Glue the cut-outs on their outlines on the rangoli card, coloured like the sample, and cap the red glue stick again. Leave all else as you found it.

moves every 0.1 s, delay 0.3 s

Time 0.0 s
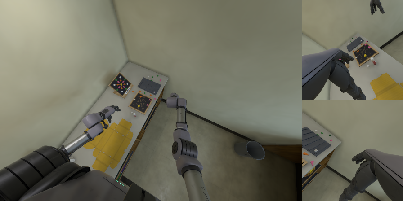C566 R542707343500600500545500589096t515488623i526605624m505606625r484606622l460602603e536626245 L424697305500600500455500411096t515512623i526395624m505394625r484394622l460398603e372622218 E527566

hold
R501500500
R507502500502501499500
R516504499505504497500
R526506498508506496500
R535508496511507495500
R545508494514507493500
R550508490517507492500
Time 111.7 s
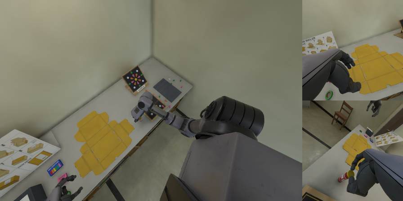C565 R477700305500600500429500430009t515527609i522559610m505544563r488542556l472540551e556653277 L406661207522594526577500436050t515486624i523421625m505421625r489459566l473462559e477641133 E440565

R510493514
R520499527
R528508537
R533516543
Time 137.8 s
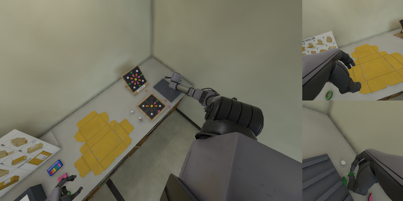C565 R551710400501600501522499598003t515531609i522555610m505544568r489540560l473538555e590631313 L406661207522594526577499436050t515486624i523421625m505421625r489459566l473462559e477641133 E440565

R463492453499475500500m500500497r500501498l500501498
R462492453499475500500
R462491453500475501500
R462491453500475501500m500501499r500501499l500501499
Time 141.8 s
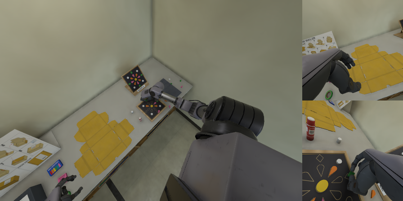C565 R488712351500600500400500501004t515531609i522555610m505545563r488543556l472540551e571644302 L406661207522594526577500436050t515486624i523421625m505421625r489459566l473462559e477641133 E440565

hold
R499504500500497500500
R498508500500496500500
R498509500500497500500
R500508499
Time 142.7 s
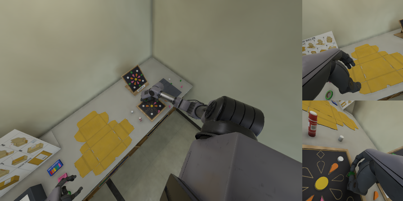C565 R488716351500600500400500496004t515531609i522555610m505545563r488543556l472541551e569645302 L406661207522594526577500436050t515486624i523421625m505421625r489459566l473462559e477641133 E440565

hold
hold
Rt501504498i499496498
R502502499t501500500i500499500
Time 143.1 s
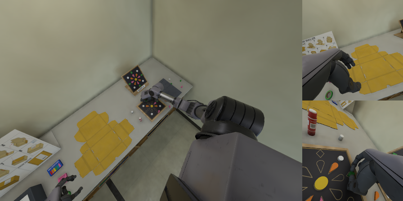C565 R487716351500600500400500496004t515531609i522555610m505545563r488543556l472541551e568645302 L406661207522594526577500436050t515486624i523421625m505421625r489459566l473462559e477641133 E440565

Rt500499500i500501500
R501501499t500499500
R501499499t500498500i500502500
R501496500i500502500
R507490503500501500500t500495500i501506500m500499502r500499502l500499502
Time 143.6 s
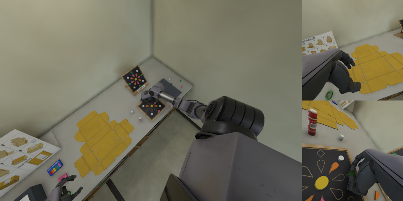C565 R488716351500600500400500496005t515530608i522556610m505545563r488543556l472541551e569645302 L406661207522594526577500436050t515486624i523421625m505421625r489459566l473462559e477641133 E440565

R515486507500502500500t500493500i501510500m500499506r500499505l501498505
R531487514500505500500t500491500i501512500m500498507r500499505l501497505
R545491521500508500500t500493500i501510500m500499507r500499505l500498505
R555494525500509500500t500497500m500500505r500499505l500499504
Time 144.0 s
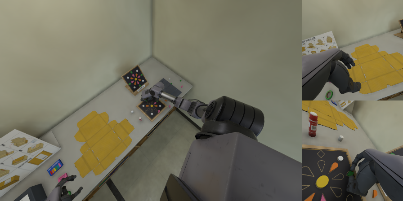C565 R491713352500600500400500498012t515526608i522562610m505544565r488542558l472539553e573643303 L406661207522594526577500436050t515486624i523421625m505421625r489459566l473462559e477641133 E440565

R557495526500509500500t501500500m500501504r500499504l500500503
R557495526500509500500t500502500r500499503
R557496526500510500500l500500501
R557497526500510500500t500501500
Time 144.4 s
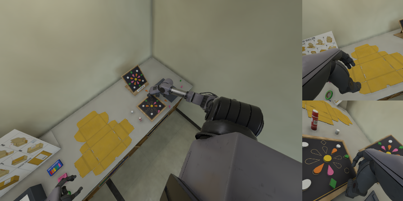C565 R512710362500600500400500510022t515520608i523571610m505543573r489541564l473537558e592631312 L406661207523594527577500436050t515486624i523421625m505421625r489459566l473462559e477641133 E440565

R558499527500510500500
R557500526500509500500
R557502526500509500500
R559504526500510500500
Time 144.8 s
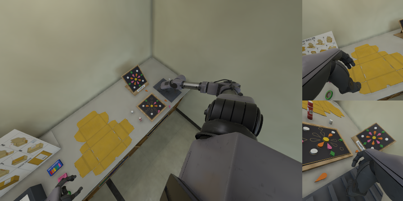C565 R536708373500600500403500524021t515521608i523572610m505544574r489540566l473537559e605612322 L406661207523594527577500436050t515486624i523421625m505421625r489459566l473462559e477641133 E440565

R558505526500510500500
R554505525499509500500
R548505522499508500500
R535506515500506500500
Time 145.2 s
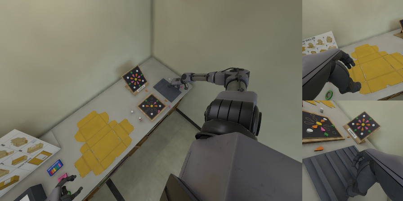C565 R561710385500600501407500538021t516521608i523572610m505544574r489540566l473537559e606601328 L406661207522594526577500436050t515486624i523421625m505421625r489459566l473462559e477641133 E440565

R524506510500504500500
R511504505
hold
hold
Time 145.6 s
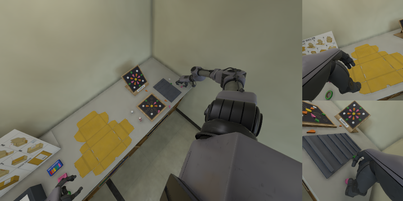C565 R576712392500600500411499546021t516521608i523572610m505544574r489540566l473537559e603605328 L406661207522594526577499436050t515486624i523421625m505421625r489459566l473462559e477641133 E440565

hold
hold
R500506500500501500500t500503500i500496500
R501512499500502500500t500504500i500495500
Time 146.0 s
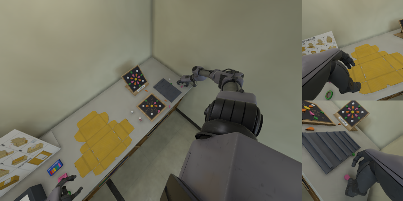C565 R577712393500600500411500546021t516521608i523572610m505544574r489540566l473537559e603606328 L406661207522594526577500436050t515486624i523421625m505421625r489459566l473462559e477641133 E440565

R501515498500502500500t500504500i500495500
R501513500i500495500
R500509501t500502500i500495500
R500505500i500495500
